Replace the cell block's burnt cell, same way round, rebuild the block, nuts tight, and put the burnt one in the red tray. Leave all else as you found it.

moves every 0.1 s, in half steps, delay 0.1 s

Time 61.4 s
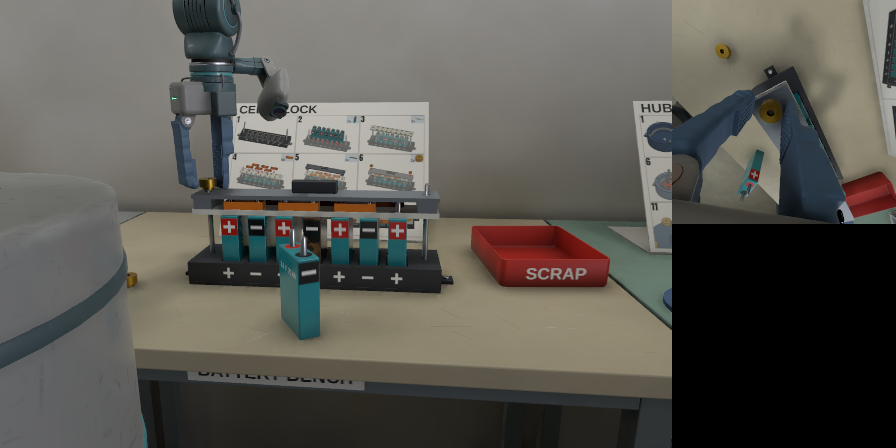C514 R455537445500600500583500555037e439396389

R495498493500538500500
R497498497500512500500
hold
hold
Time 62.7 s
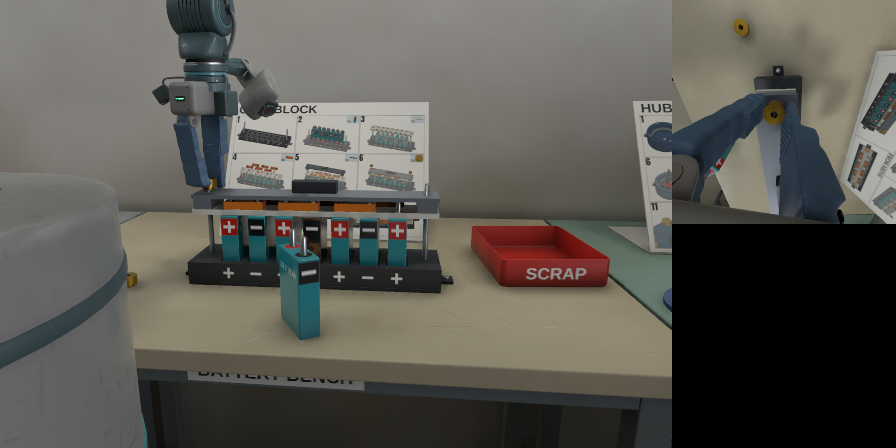C514 R453537446500600500533500594024e438395389

R485496495498384500500
R486496494500384500500
R486496491500382500500
R488496488500382500500
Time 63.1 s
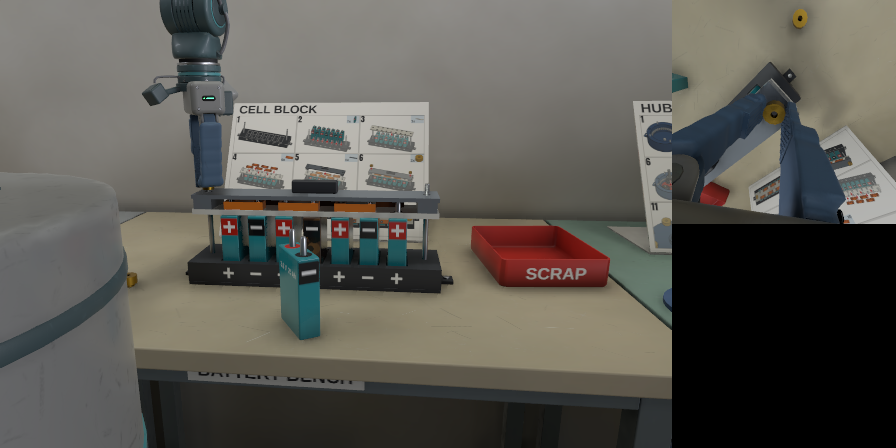C514 R450536446500600500449500586024e437395389

R491496486500384500500
R493496485500384500500
R495496482498382501500
R497496482498382501500
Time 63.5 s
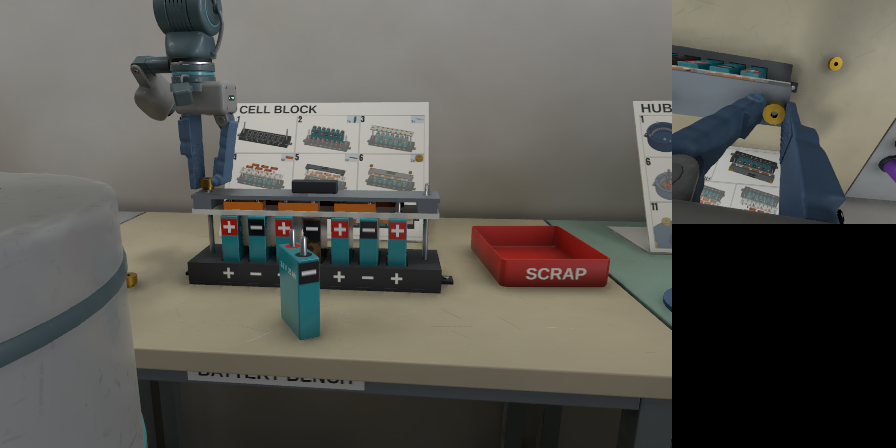C514 R449536444500600500401500516024e436394388

R501496482500384500500
R505496485500384500500
R506496485499384497500
R509496487500382497500
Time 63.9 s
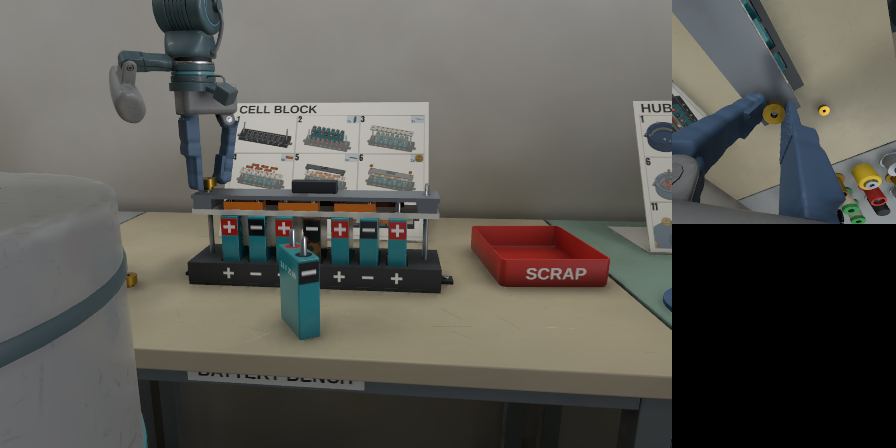C514 R449536441499600500425500434024e436393387

R510496491499382499500
R511496491499384498500
R513496494502384499500
R512496497502382498500
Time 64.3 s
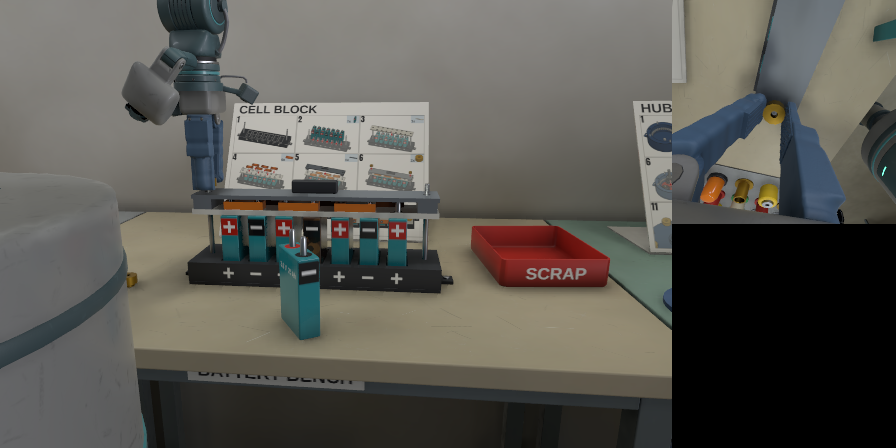C514 R452536440500600500502500400024e437393387

R512496502500382498500
R509496504501386498500
R507496504501406498500
R506496503501430499513
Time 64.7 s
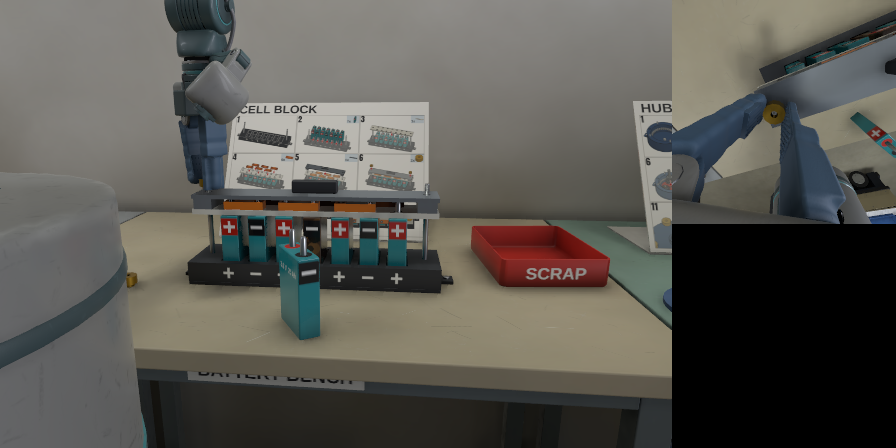C514 R454536441500600500577500436024e439394387

R503496500502460499500
hold
R499498498
R496498497500508500500
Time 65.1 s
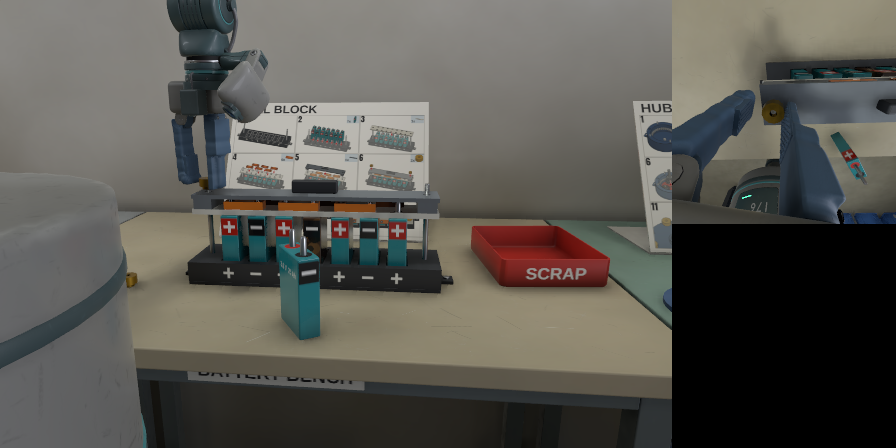C514 R455536442500600500590500457037e439394387

R497498493500546500500
R497498486500588500500
R493498486500608500500
R487498487500610500500
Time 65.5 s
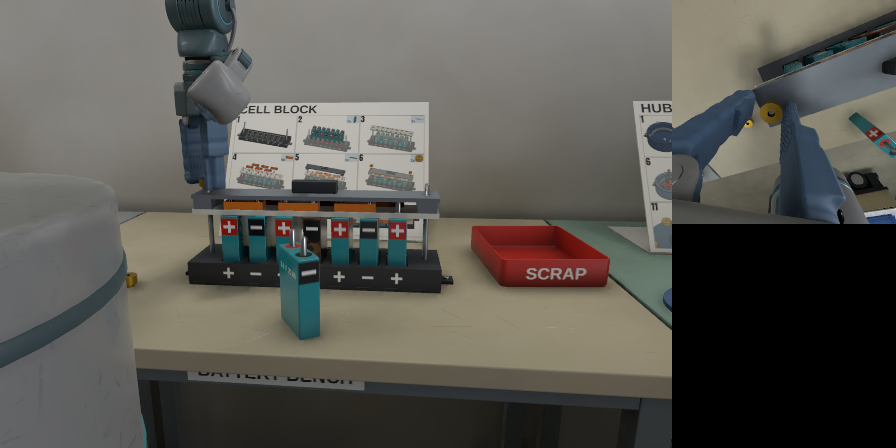C514 R454536440500600500563500423037e439394387

R484496492500610500500
R483496495500610500500
R484498499500610500500
R484498502500610500500
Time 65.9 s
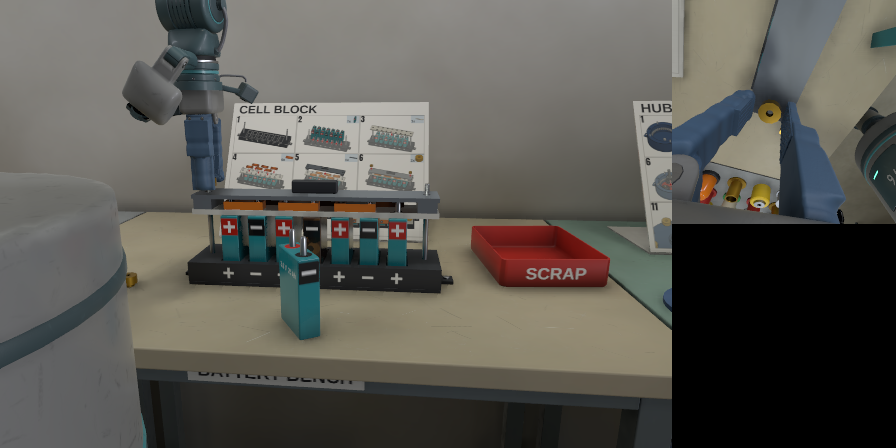C514 R451536439500600500487500401037e437393386

R485498506500610500500
R485498507500610500500
R489498508500610500500
R492496512500610500500
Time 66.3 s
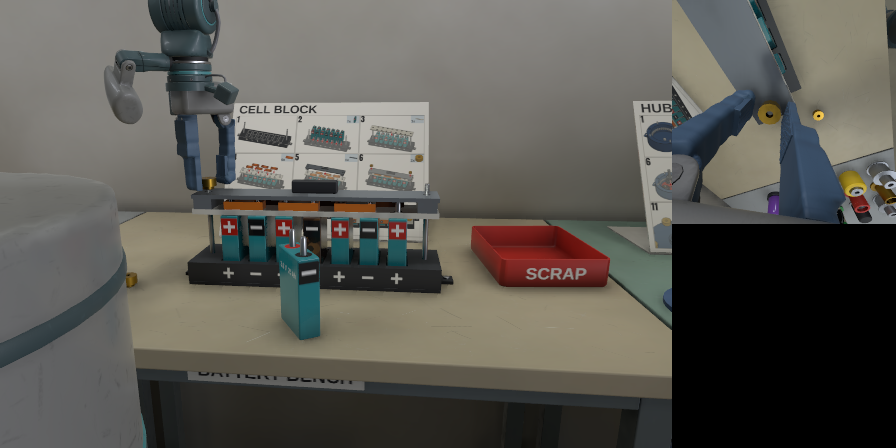C514 R448536441500600499418500442037e436393387

R495496513500610500500
R498498514502610501500
R501498512502610500500
R503498512500610500500
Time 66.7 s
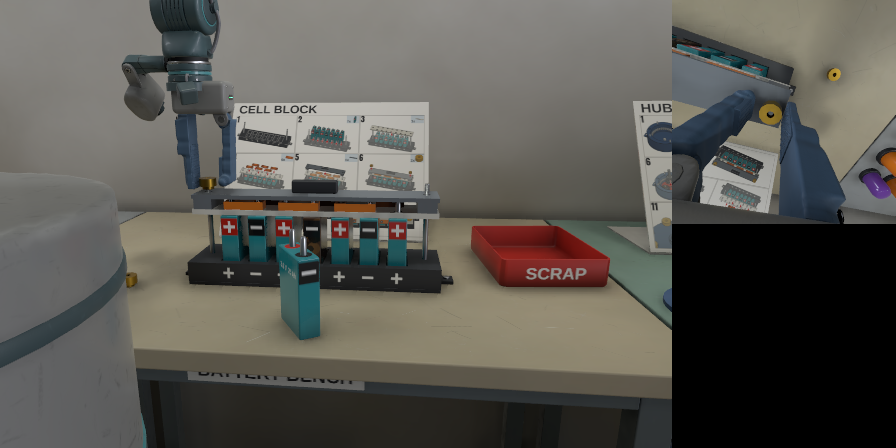C514 R448536444500600500402500521037e435394388

R507498510500610500500
R509496509502606499500
R510496502502590499500
R510496497500568500463
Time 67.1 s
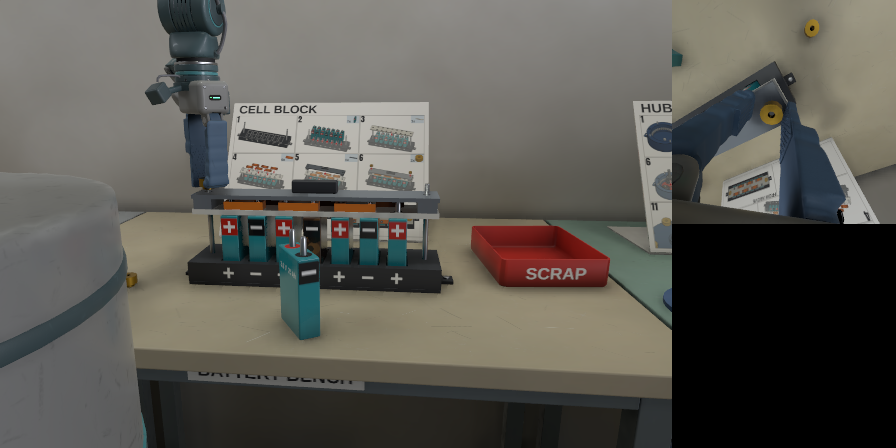C514 R450536446500600500446500584037e436395389

R505498496500536500500
R502498496
R499498496501500498500
hold
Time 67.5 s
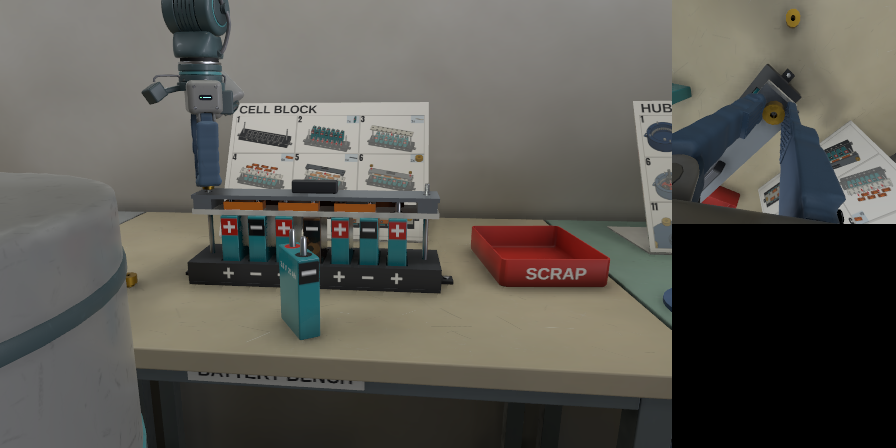C514 R451536446499600500468500595024e437395389

hold
hold
R499498497498500499500
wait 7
R496500494498454499500
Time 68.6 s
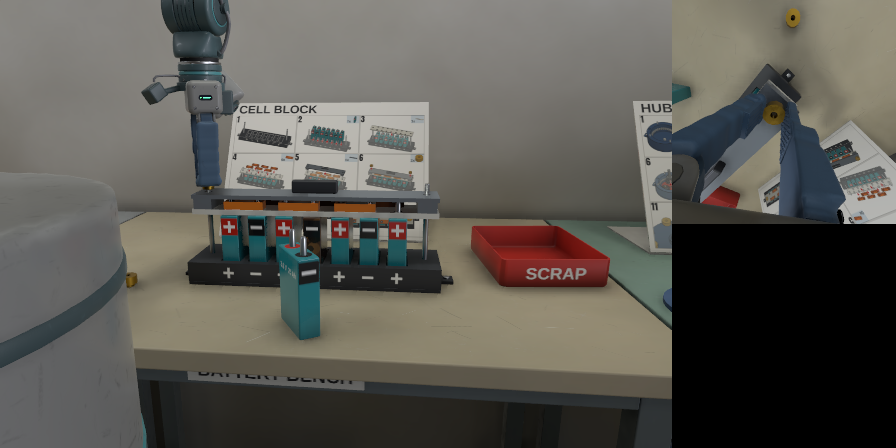C514 R451536446499600500468499595024e437395389

R493498491499408497500
R492498489499390497500
R493498487500388500500
R496498485500388500500
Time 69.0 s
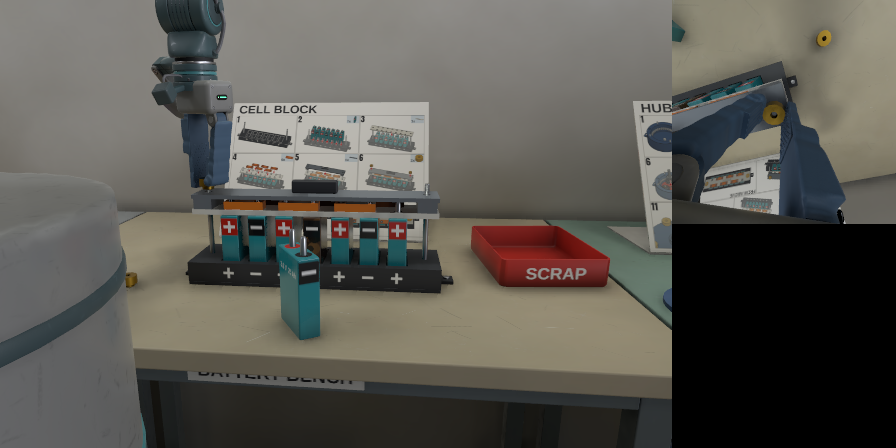C514 R449536445500600500417500556024e436395389

R497500486499390498500
R500500485500390500500
R501500486500390500500
R504500486498390498500
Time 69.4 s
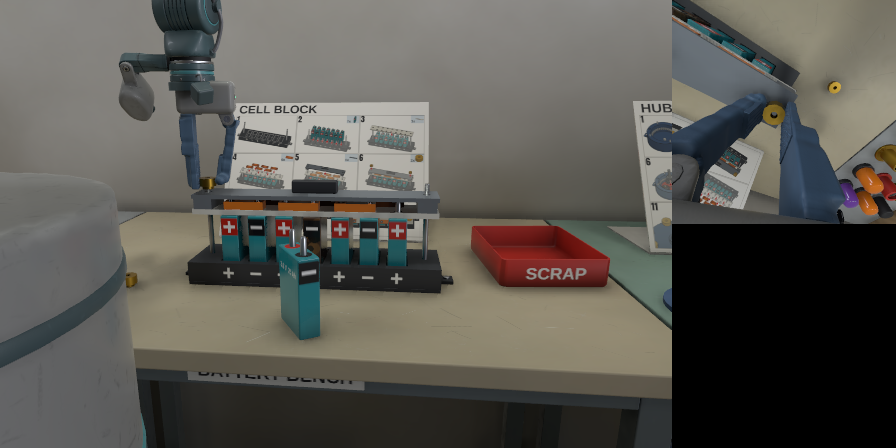C514 R449536442500600500403500477024e436394388

R506500487499390497500
R507500488500388500500
R510500490500388500500
R511500492500390497500
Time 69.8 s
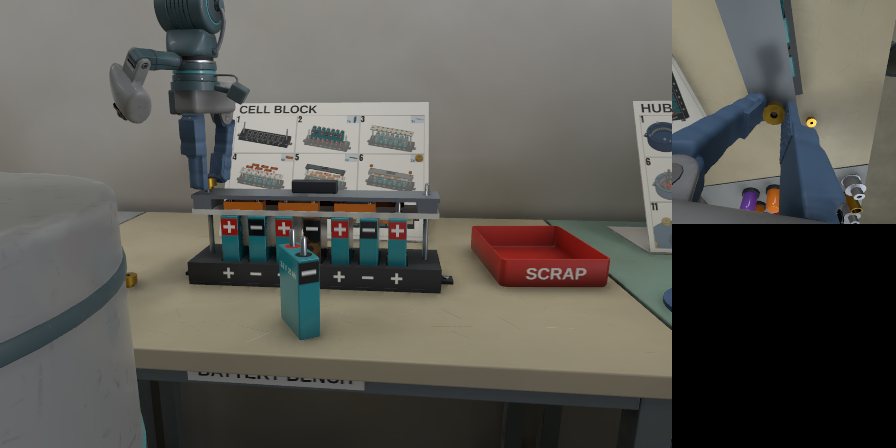C514 R450536441499600500451500413024e437393387

R510500493501390497500
R511500496502390498500
R510500498500392500500
R508500500500410500500
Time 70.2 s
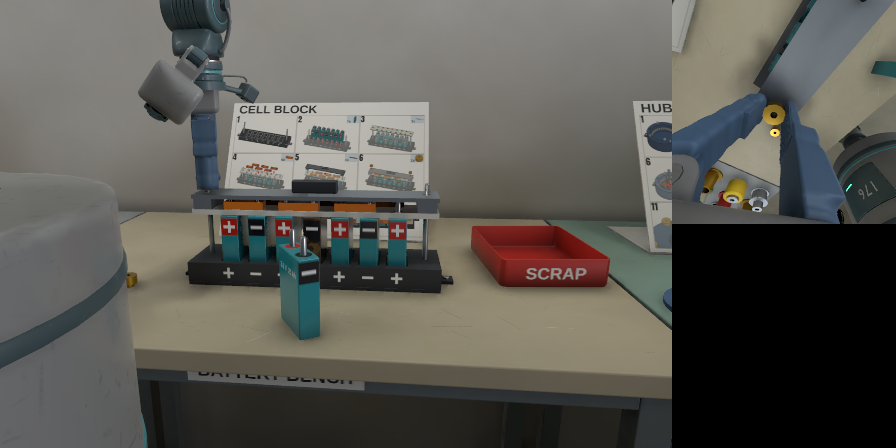C514 R453536440500600500530500405024e438393386

R506498501501434498500
R503494499501464498500
R500490497
R498490496500498500500
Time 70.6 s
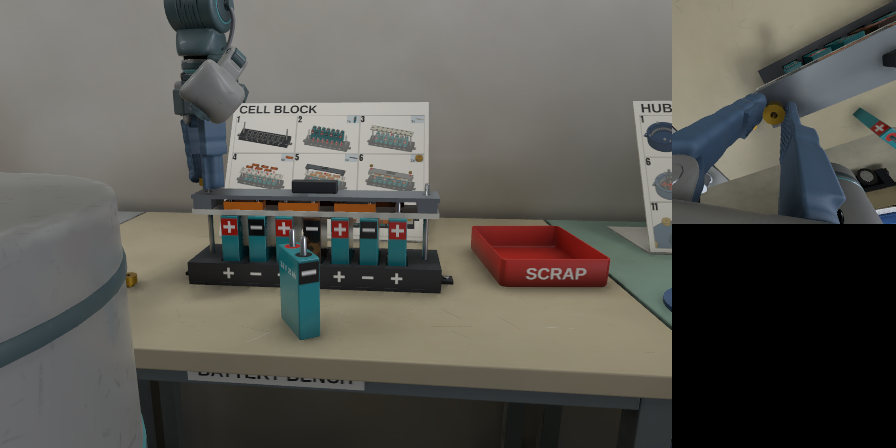C514 R454536441500600500566500425024e439393386

hold
hold
R498482496
R494468497
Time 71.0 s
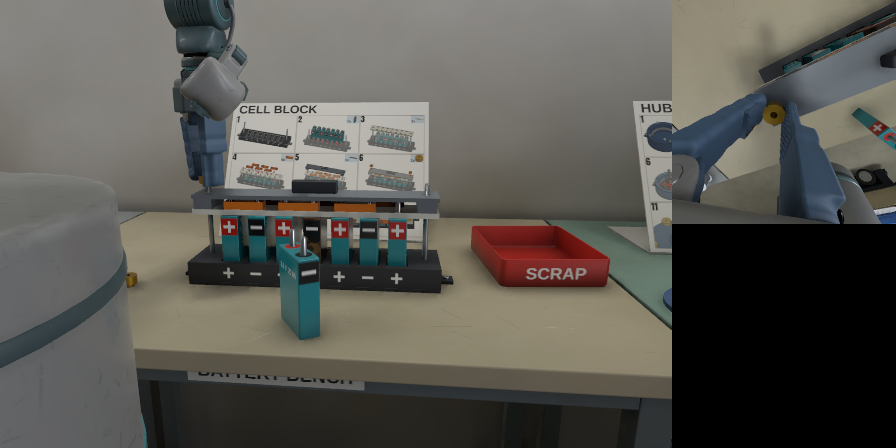C514 R454535441500600500567500425024e438393386

R476468503
R452482511
R425508521
R408536525
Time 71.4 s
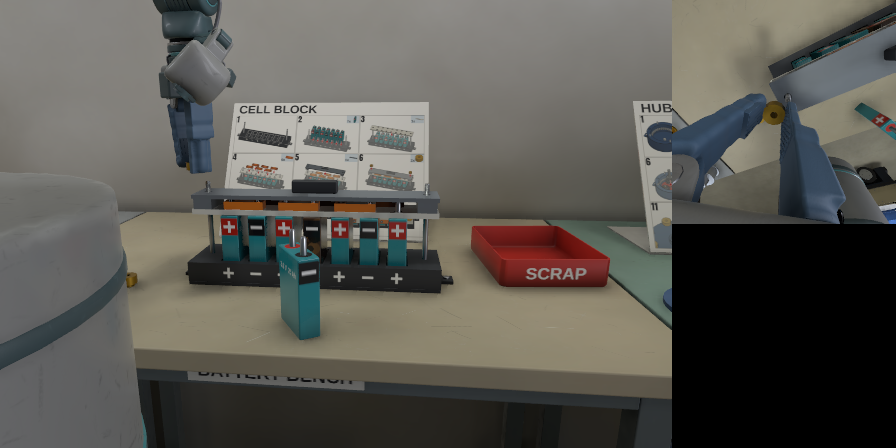C514 R447530442500600500566500425024e435391383

R408560525
R416576522
R432590517
R448600513
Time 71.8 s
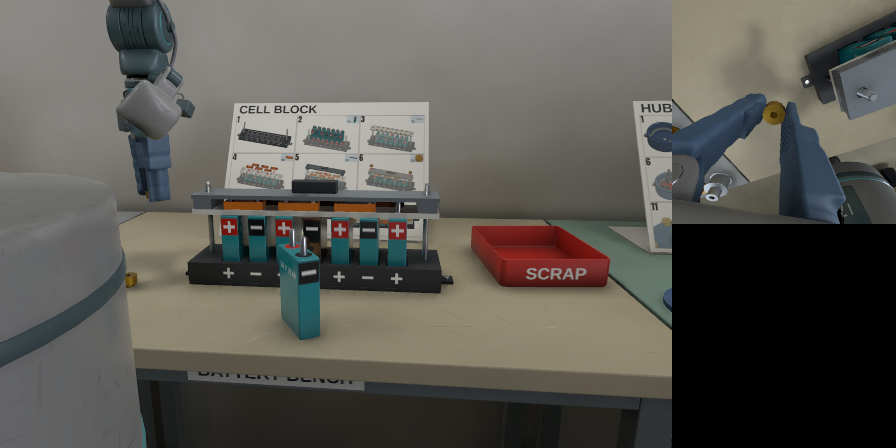C514 R428544448501600499566499425024e426398394

R466604508
R480600504
R492574500
R499546499
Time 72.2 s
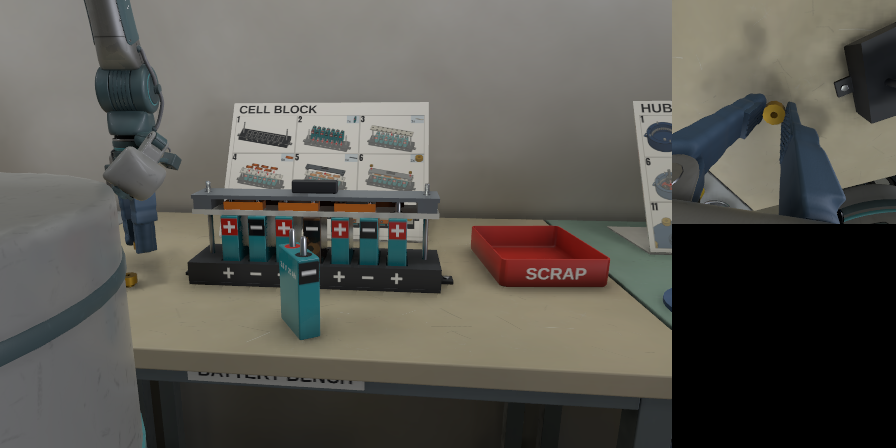C514 R422566450500600499566499425024e421413408

R501524499
R501512499
R500504497
hold
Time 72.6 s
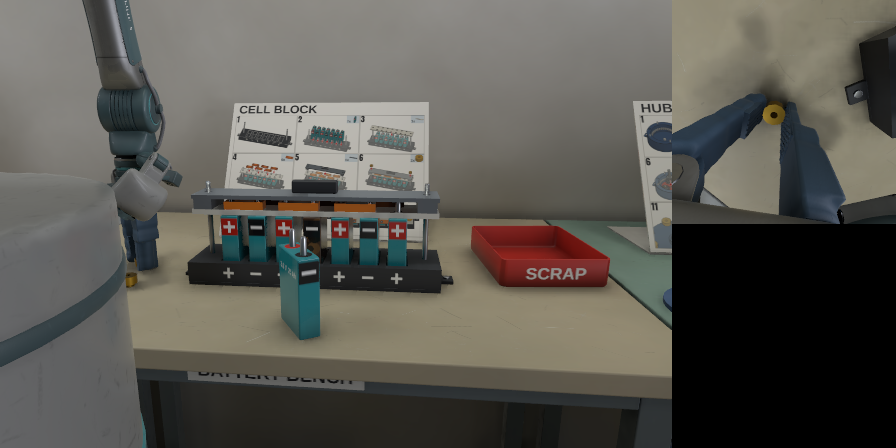C514 R422571450500600500566500425024e421419411

hold
R499500499500500500513
hold
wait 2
R501498499
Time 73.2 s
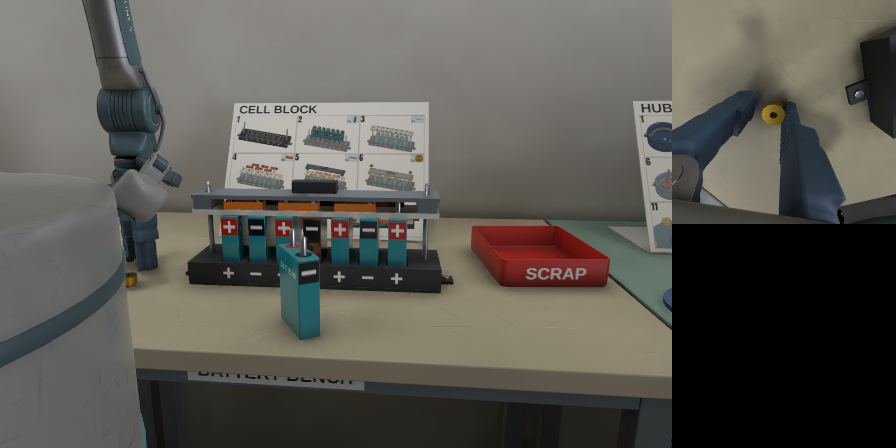C514 R422572450500600500566500425037e421419412

hold
R501488496
R503472494
R505444494500502500500
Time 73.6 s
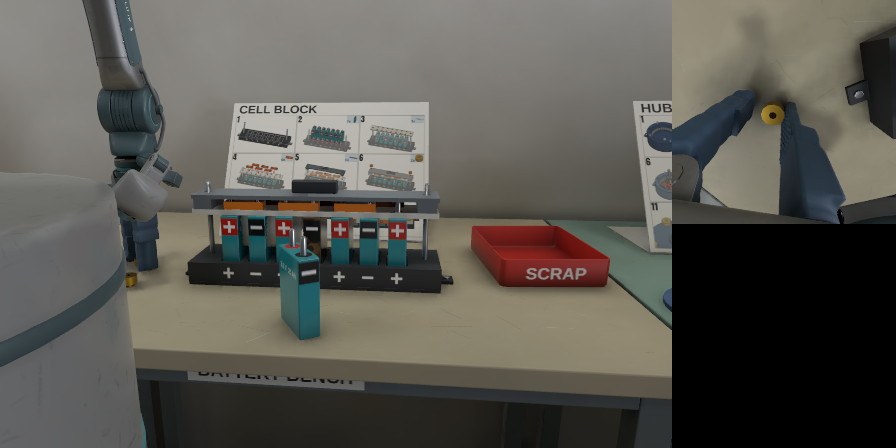C514 R422571450500600500566500425037e421418411

R511412494500504500500
R524390494500508500491
R540384490500514500500
R560394485500520500500
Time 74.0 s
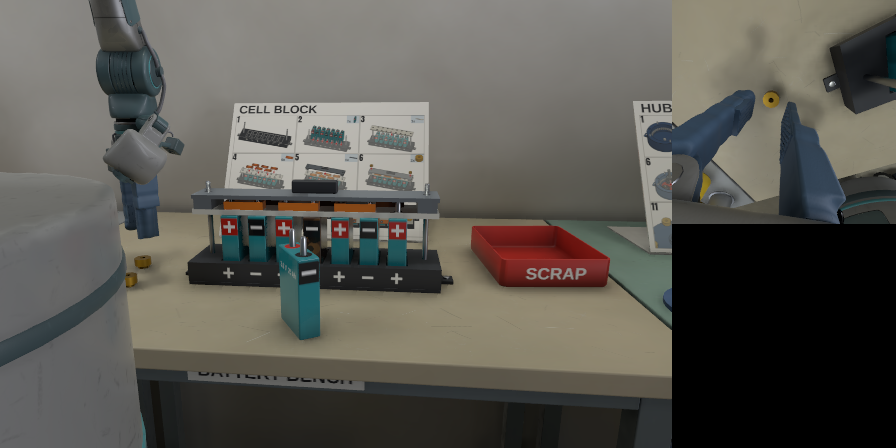C514 R425554449500600501564501423037e423406402

R581406483498526499500
R597424480497534500500
R608440478498538499500
R615454476498540499500
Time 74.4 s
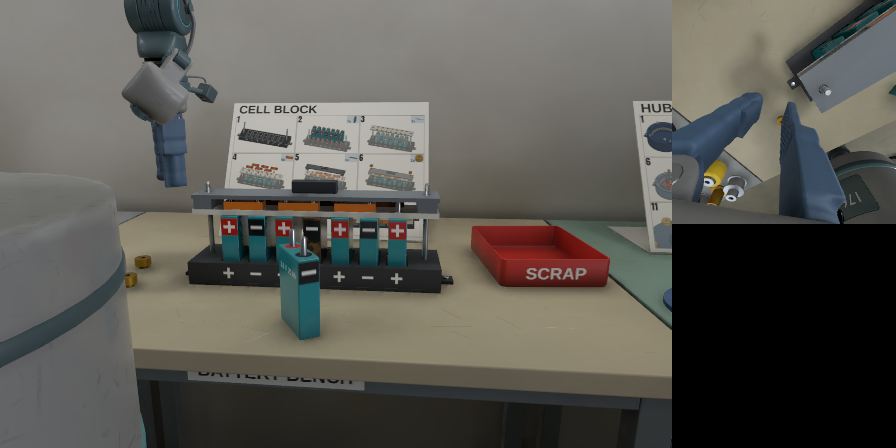C514 R441534446500600501548501412028e432393388

R620466475498540499500
R623474475498542499500
R625480475499544498500
R620488475500542498500
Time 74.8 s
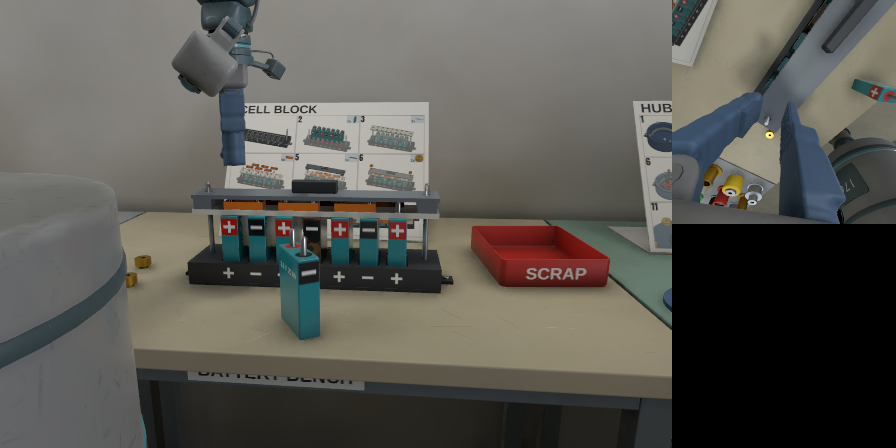C514 R466527441499600500520500402028e443391381

R614500476500540498500
R593512479498532498500
R558522487500520498500
R526520494500508496500
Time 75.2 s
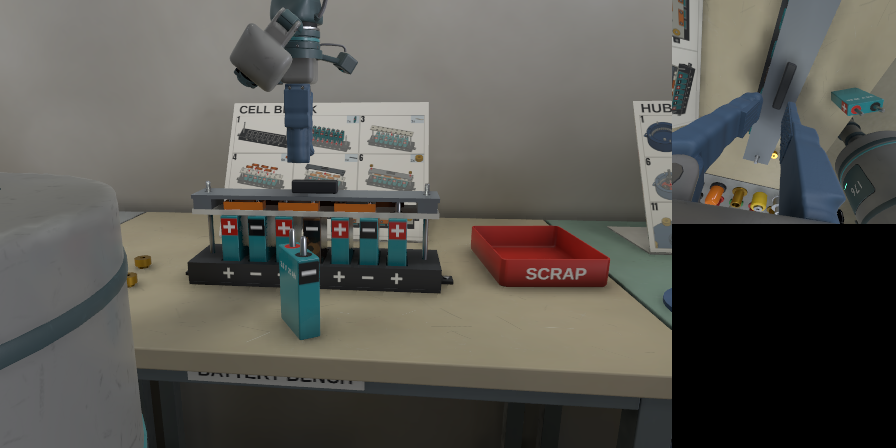C514 R490526436499600500492500400028e455393379

hold
R500500498500500498500
hold
hold
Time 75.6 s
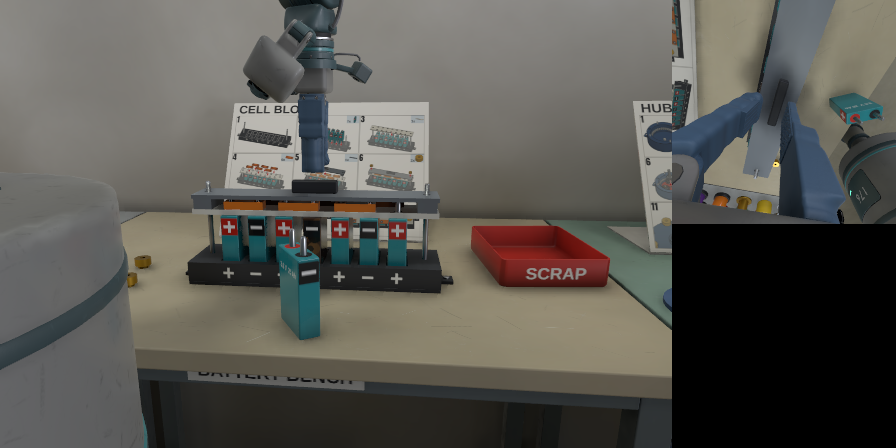C514 R493529436500600500488500401028e457395380

R498506498
R498516498
R498528498
R498530500
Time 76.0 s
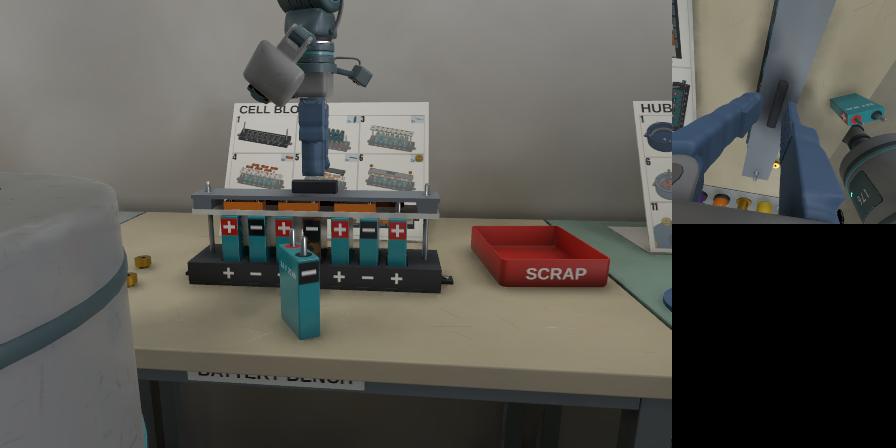C514 R493531435500600500488500401028e458396381

R498524500
R498514502
R498506500
hold
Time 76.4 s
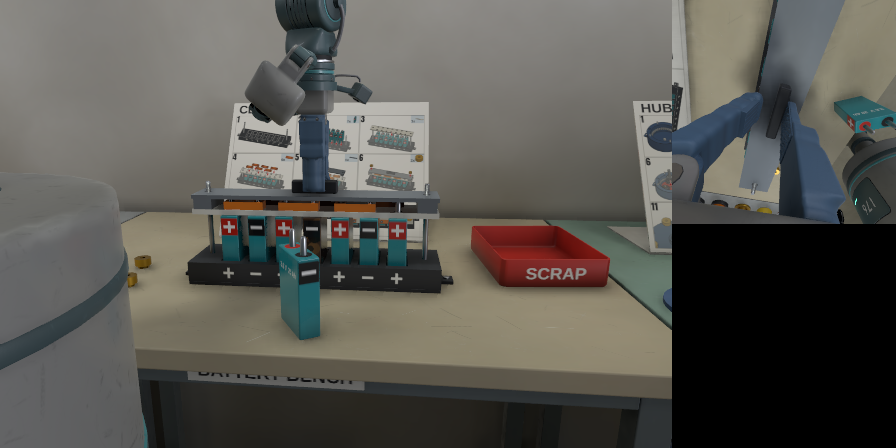C514 R493537436500600500488500401028e459399384

hold
R500496498500500500472
hold
hold
R498498498
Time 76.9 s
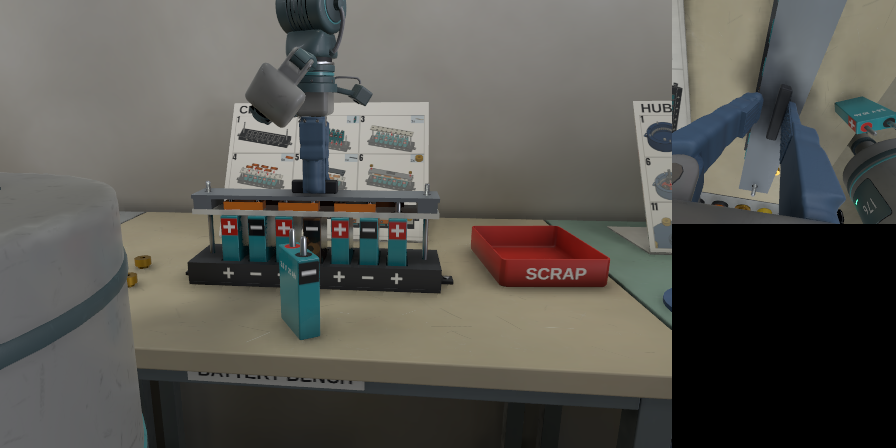C514 R493537436500600500488500401022e460399384

hold
hold
hold
hold
R498482498
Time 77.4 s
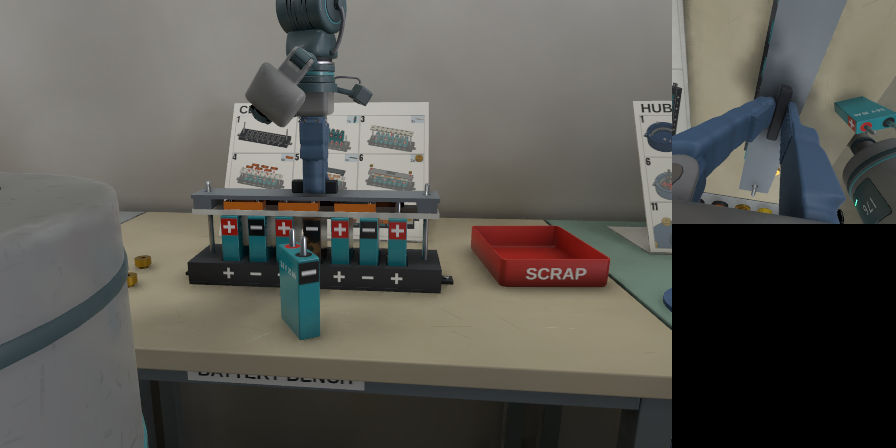C514 R493537436500600499488499401013e460399385

R498462498
R500426496
R505402491
R522404481
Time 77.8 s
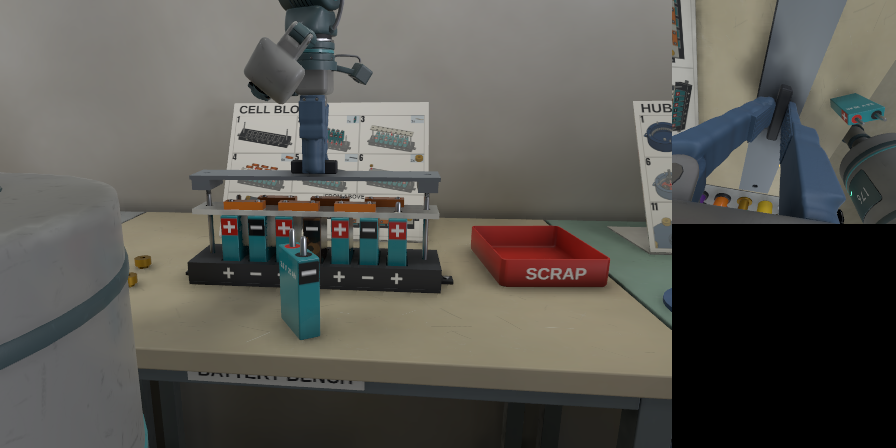C514 R494527436500600500488500401013e457395381

R545428469
R571472456
R586512444
R590542440
